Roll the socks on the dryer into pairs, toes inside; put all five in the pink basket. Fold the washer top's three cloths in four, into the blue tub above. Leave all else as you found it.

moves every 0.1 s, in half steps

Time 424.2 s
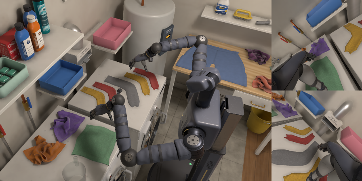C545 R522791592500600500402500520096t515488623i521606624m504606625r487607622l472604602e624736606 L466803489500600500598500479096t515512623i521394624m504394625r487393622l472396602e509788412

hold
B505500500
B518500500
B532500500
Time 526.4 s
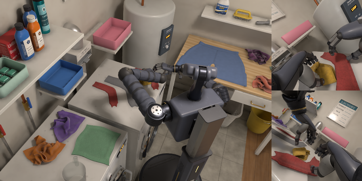C545 R560830626428570504431428504042t515519624i521576625m504575625r487576622l472577609e673820577 L541826610476591534551542425062t515491624i522415625m504414625r487414622l472412609e499760540

L504520504489488493500t500504500i499496500m500497500r500497500l501498500
L504522504487488491500m500497500r500497500l500498499
L504522504489488491500t500504500i500496500m500496500r500496500l500497499
L502522502491490493500l500496499
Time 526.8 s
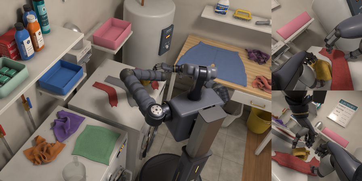C545 R560830626428570504431428504042t515519624i521576625m504575625r487576622l472577609e673820577 L542831611480595524561531427070t515495625i521411625m504410625r487410622l473411609e502764542

L502518502491492493500e508506505
L500516502494496494500l500498499
L500514500496500496500
L498514500496500496500
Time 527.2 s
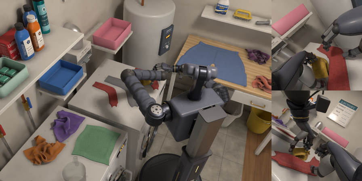C545 R560830626428570504431428504042t515519624i521576625m504575625r487576622l472577609e673819577 L542835611483597519564525428073t515497625i521409625m504409625r487409622l473410609e502766543

L498512500496500496500
L498512500
L500510502498500498500l499497499
L500506500498500498500m500501500
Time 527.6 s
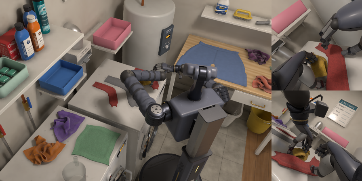C545 R560830626428570504431428504042t515519624i521576625m504575625r487576622l472577609e673819577 L542838611485598516565522427073t515497625i521409625m504409625r487409622l473410609e502768543

L500504500t500497500i500503500m500503500r500502500l499499500
L498504500t500496500m500501500r500506500l500503500
L496502502t500498500i500503500m500503500r500503500l500502500
Lt500498500m500501500r500506500l500504500
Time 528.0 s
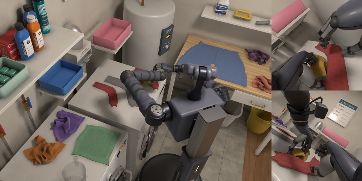C545 R560829626428570504431428504042t515519624i521576625m504575625r487576622l472577609e673819577 L542839611486598516565521427069t515495624i521412625m504411625r487413622l473412609e502768543

L496502504502500502500t500493500i500504500m500503500l500503500
L496502504t501488500i500506500m500504500r500504500
L496502504502500502500t501492500r500503500l500502500
L496502504t500490499i500507500m500505500r500505500l500504500
